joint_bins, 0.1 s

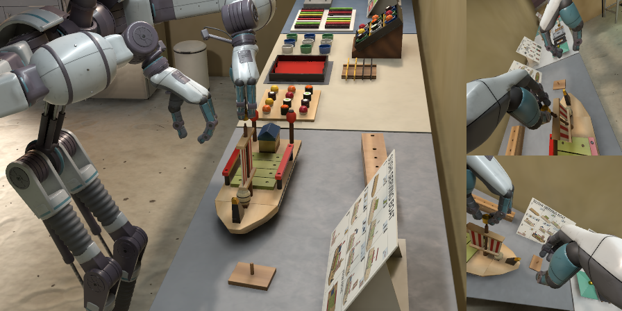R joints 130 78 -95 137 -111 80 -115, 558 -302 340, 0 -1 -100, 100 -7 0, 36, tips 21 30 153, 34 86 155, 9 86 154. L joints 117 32 -87 113 81 -60 24, 621 -103 321, 0 0 -100, -50 87 0, 11, tips 22 -40 153, 34 -72 155, 9 -71 155. Torso joints 486. Base. Camera 1179 -1624 1000, -33 83 -45, 94 34 -6

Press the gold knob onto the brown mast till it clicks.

128 128 128 128 128 128 128 78 128 128 128 128 128 128 128 128 128 127 129 128 128 128 129 128 1 128 128 128 128 128 128 128 128 128 128 128 128 128
